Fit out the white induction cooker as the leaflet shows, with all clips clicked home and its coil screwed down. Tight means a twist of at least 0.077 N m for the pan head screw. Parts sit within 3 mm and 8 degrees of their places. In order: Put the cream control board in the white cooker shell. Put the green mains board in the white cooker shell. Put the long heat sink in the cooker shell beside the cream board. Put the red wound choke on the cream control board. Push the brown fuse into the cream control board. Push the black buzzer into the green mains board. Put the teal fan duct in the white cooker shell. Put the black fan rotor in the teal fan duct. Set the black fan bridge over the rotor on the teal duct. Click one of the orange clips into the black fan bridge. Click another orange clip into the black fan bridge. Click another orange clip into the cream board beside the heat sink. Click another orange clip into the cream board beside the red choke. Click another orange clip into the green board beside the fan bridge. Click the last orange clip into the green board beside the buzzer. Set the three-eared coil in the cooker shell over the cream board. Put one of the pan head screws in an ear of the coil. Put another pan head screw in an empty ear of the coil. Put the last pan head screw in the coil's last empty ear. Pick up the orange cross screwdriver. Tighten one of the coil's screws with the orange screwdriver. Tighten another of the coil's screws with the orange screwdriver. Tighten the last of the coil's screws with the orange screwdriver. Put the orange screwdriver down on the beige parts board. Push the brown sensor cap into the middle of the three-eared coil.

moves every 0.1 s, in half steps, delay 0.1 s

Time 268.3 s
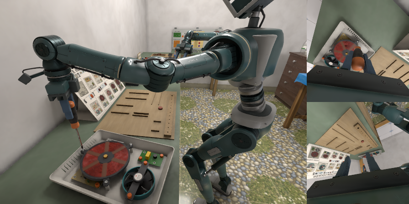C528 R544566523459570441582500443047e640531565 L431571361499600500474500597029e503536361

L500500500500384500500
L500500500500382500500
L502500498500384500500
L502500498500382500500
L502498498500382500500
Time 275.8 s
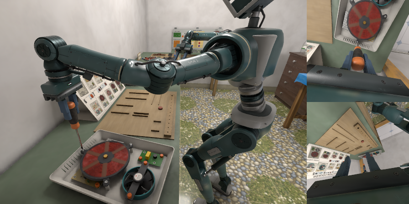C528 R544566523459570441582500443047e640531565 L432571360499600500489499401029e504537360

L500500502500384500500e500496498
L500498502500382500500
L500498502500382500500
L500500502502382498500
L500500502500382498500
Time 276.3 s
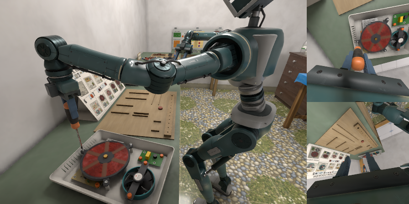C528 R544566523459570441582500443047e640531565 L432571361499600500582501442029e504537360

L498500502500390500500
L500500502500430500500
L500502500
L500510500500496500500
L500516500
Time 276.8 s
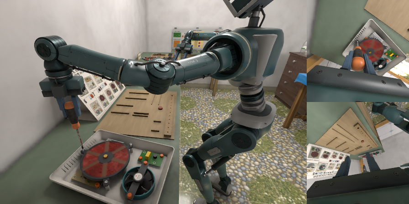C528 R544566523459570441582500443047e640531565 L431571361499600500599501513029e504537360

L500512500
hold
hold
hold
L500508498500548498500
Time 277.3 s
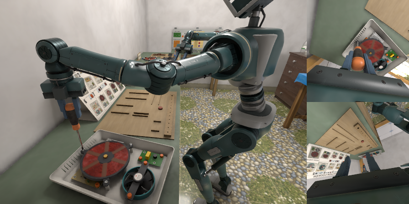C528 R544566523459570441582500443047e640531565 L431573361499600500599501514029e504537360

L502508498500596500500
L502508498500618500500
L500506498500620500500
L500506498498620498500
L500506498498618500500
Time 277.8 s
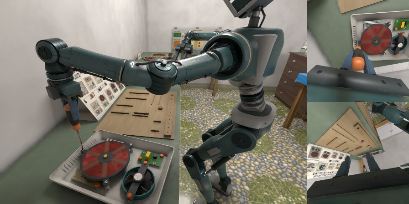C528 R544566523459570441582500443047e640531565 L432573361499600501575501434029e505537359

L500506496500620500500
L498506496500620500500
L498506498498620500500
L498506498498620500500
L498506498498620500500
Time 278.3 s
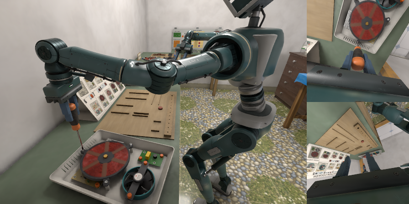C528 R544566523459570441582500443047e640531565 L432573360499600500478500403029e504537359

L498506498498620500500
L496506498500620500500
L496506498500620500500
L496506500498620500500
L496506500500620500500
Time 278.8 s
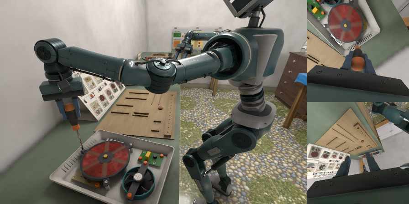C528 R544566523459570441582500443047e640531565 L431573360499600500404499473029e504537360

L496504500500620500500
L498504500500620500500
L498504502500620500500
L498504502500620500500
L500504502500620500500
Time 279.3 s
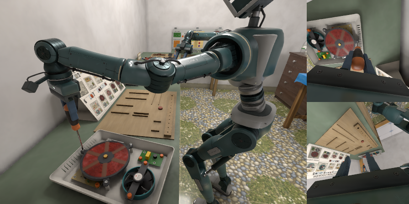C528 R544566523459570441582500443047e640531565 L431573360499600500431500572029e504536360

L500504500500612500500
L500504500500574500500
L500504500500530500500
hold
hold
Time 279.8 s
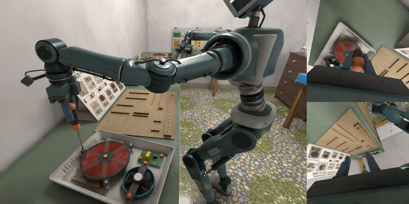C528 R544566523459570441582500443047e640531565 L431573361499600500488500599029e504536360

L498496500
L498488500
L500488500
L500494498500492500500
L500498498500452500500
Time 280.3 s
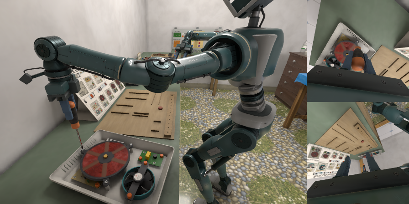C528 R544566523459570441582500443047e640531565 L431571361499600500487500599029e504536360

L500500500500410500500
L502500498500386500500
L502500498500384500500
L500500498500382500500
L500500498500382500500
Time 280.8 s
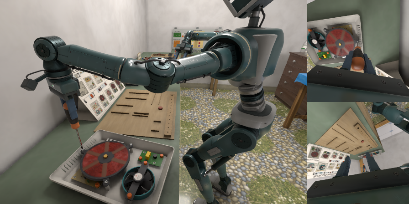C528 R544566523459570441582500443047e640531565 L431571360499600500417499555029e504536360

L502500498500382500500
L502500498500382500500
L502498500500380500500
L502500500500382500500
L502500502500382500500
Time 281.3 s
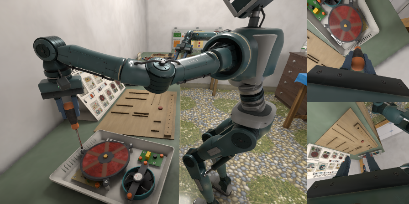C528 R544566523459570441582500443047e640531565 L431571360499600500412499453029e504537360

L502500500500382500500
L502498500500382500500
L502500500500380500500
L502500502500380500500
L500500502500382500500
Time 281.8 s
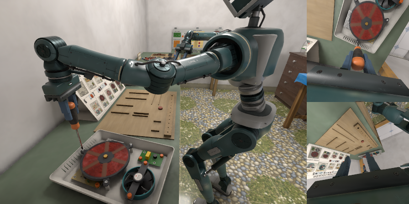C528 R544566523459570441582500443047e640531565 L432572360499600500500500400029e504537360

L500498502500382500500
L500500502500382500500
L500500504500382500500
L500500502500382500500
L498500502500382498500
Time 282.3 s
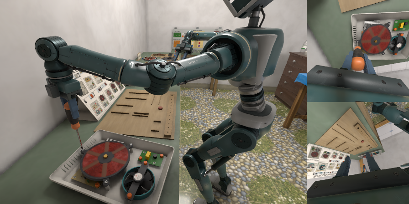C528 R544566523459570441582500443047e640531565 L432571361499600500588501452029e504538360

L498500502500390498500
L500500502500430500500
L500500500500474500500
L500508498
L500516502
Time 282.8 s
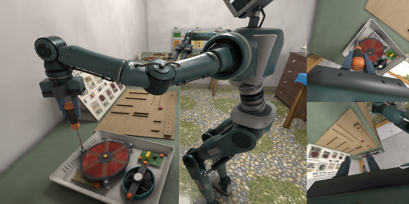C528 R544566522459570441582500443047e640531565 L431572361499600500599501514029e503538361

L502514500500500500500
hold
hold
hold
L500508498500548498500
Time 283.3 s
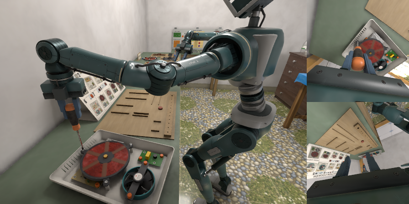C528 R544566523459570441582500443047e640531565 L431573361499600500599501514029e504538360

L500508498500596500500
L502508498500618500500
L502508498498620500500
L500508498498620500500
L500506498498620498500
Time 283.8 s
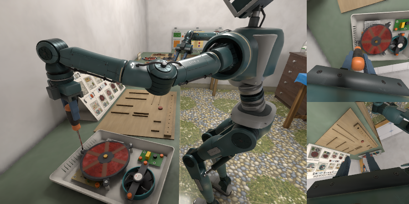C528 R544566523459570441582500443047e640531565 L432573361498600500575501434029e505538359

L498506496500620498500
L498506496500620500500
L500506498500622500500
L498506498498620500500
L498506498498620500500
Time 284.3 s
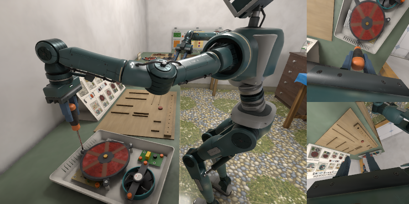C528 R544566523459570441582500443047e640531565 L432573360499600500477500403029e504537359

L498506498500618500500
L498506498500622500500
L496506498498622500500
L496506500498620500500
L496506500500620500500
